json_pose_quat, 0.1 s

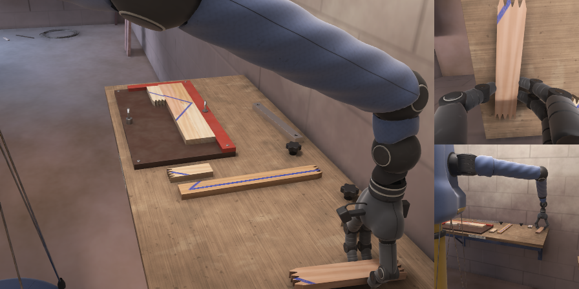R 762 -774 851, 1 1 -100, 28 96 1, 39, tips 0 -31 175, 15 31 177, -15 31 177. Base. Camera 203 -1236 1475, 39 79 -48, 90 -43 2
{"arm": {"position": [0.762, -0.774, 0.851], "rotation": [0.003, 0.144, 0.990, 0.006], "gripper": 0.039, "thumb": [0.000, -0.031, 0.175], "index": [0.015, 0.031, 0.177], "middle": [-0.015, 0.031, 0.177]}, "base": [0.000, 0.000, 0.000]}

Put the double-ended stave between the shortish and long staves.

{"arm": {"position": [0.760, -0.764, 0.885], "rotation": [0.003, 0.131, 0.991, 0.006], "gripper": 0.024, "thumb": [0.000, -0.003, 0.164], "index": [0.015, 0.007, 0.170], "middle": [-0.015, 0.007, 0.170]}}
